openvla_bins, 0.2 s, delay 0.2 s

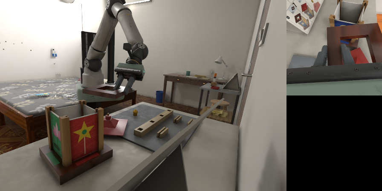R -83 -21 561, -31 80 -52, -94 -15 31, 32. Base. Camera 320, 7 -97 -25

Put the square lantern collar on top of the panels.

113 128 93 126 147 133 52 128 128 128
